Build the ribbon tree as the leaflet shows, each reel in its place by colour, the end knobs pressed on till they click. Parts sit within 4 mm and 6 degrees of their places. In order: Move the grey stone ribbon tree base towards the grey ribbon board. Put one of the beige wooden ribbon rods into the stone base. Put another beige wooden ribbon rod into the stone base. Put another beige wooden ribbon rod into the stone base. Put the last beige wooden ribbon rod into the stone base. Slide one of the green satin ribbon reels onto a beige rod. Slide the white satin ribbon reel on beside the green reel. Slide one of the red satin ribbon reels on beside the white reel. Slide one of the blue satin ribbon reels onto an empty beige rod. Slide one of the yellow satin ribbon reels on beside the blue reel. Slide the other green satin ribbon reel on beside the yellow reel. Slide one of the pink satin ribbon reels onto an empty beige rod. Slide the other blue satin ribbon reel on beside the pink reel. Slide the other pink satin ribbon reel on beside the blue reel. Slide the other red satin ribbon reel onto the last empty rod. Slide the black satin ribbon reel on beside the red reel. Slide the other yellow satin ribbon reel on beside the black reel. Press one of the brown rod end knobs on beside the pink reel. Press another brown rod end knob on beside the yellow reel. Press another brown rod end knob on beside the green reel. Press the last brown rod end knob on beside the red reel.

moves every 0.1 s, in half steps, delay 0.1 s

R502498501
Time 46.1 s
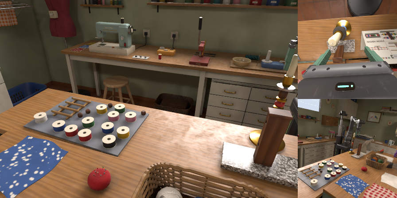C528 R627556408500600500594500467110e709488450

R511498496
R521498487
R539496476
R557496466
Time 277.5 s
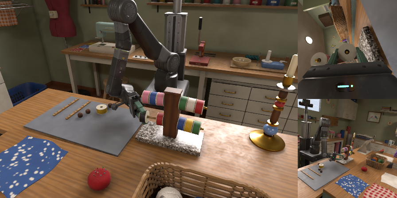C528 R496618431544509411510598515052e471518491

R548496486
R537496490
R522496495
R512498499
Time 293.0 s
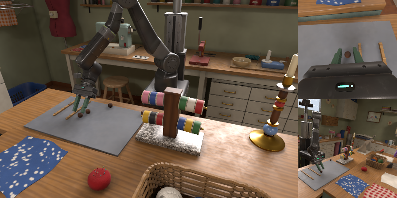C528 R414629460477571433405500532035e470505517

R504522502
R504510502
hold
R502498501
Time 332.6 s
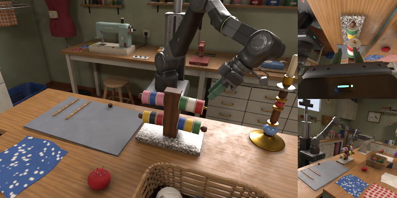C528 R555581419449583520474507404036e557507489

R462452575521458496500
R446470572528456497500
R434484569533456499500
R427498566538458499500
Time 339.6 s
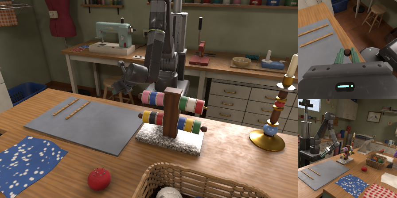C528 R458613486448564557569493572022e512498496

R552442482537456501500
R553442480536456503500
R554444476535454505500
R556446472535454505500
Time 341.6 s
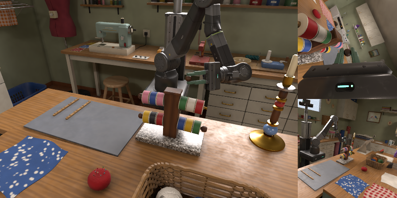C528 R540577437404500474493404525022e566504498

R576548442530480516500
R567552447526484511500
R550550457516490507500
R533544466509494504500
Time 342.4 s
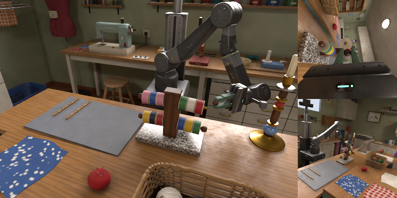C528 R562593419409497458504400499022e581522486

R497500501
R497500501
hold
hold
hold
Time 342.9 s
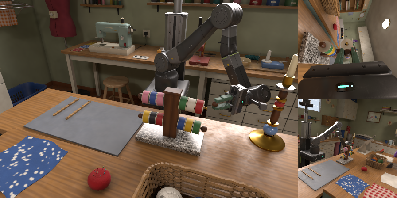C528 R561594419409497458504400499022e581523485

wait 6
R497498503
hold
hold
hold
R494500493
R491500485500502500500
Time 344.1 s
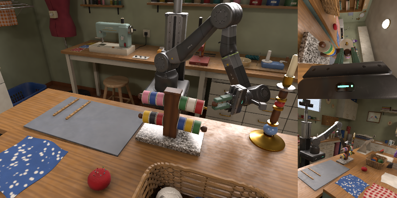C528 R561594419409497458504400499022e581522485

R487500475
R483498469
R480498467
R481498470499502502500
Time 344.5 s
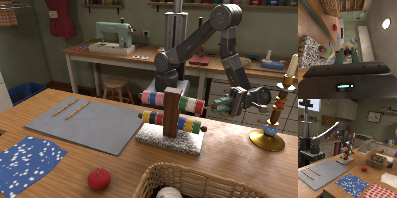C528 R559594413409497459504400498022e579524482

R480500480
R482498492500500500500
R484498502
R487498505
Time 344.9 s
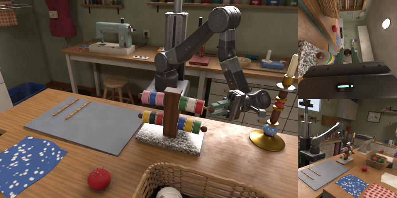C528 R555594409408496460505400499022e577525479

R489496506
R490496507
R494496504
hold
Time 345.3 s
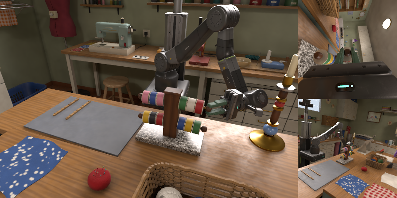C528 R553593409408496460505400498022e576524479

hold
hold
hold
R496498505500498500500
R494498508
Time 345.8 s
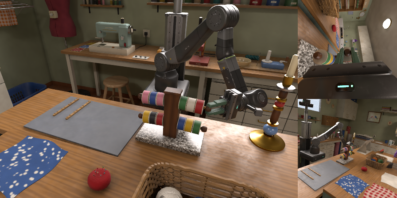C528 R552593409408496460505400498022e575524479

R492498508500498500500
R492498508500498500500
hold
hold
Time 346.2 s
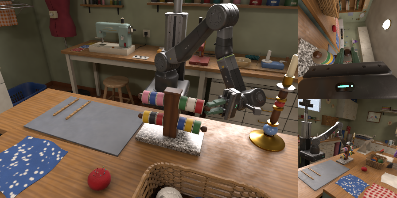C528 R552593410409496458505400499022e575523480

R492498503
hold
R498498504500500500500
hold
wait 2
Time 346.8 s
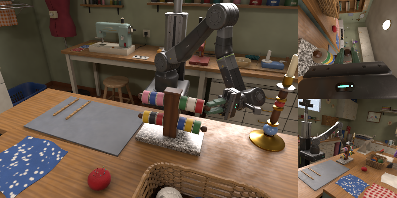C528 R552593410410496457505400499022e575523480

R499498502500500500500
hold
hold
hold
R499498502500500500511
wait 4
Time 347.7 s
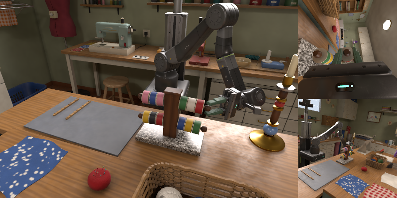C528 R552593410410497457504400498033e575523480

R498498510
R499498522
R503498537
R511498549500502500500
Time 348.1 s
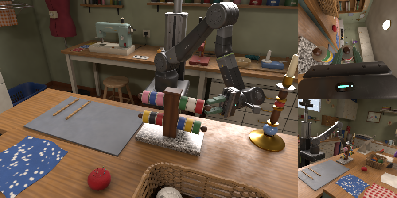C528 R552593413410497457505400498033e575522481

R512490562
R508478571
R499466576
R490460577
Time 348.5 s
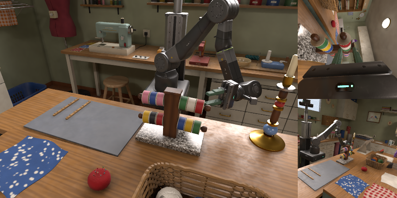C528 R555590426409497458505400498033e578517489

R485460568
R485464553
R490474537
R491482525
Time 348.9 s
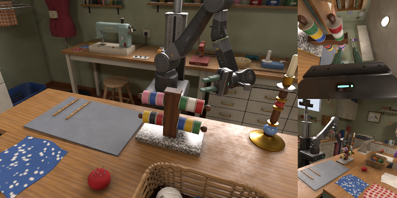C528 R552582439410497458504400498033e575508500

R494490513
hold
R499498502
hold
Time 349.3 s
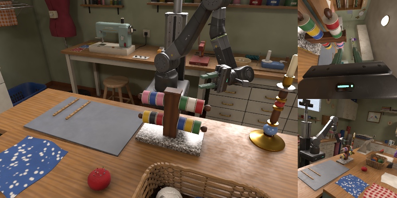C528 R552581442409497458505400498033e574506503

hold
hold
hold
hold
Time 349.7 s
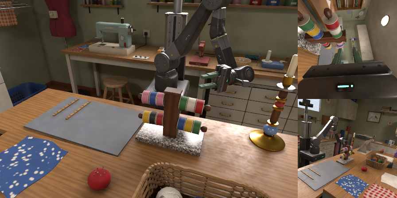C528 R552581442409497458505400498033e574506503

hold
hold
hold
hold
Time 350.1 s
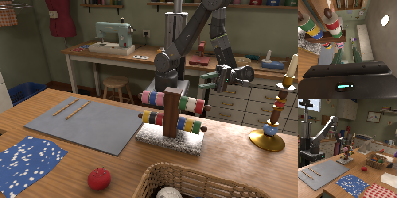C528 R552581442409497458505400498033e574506503

done
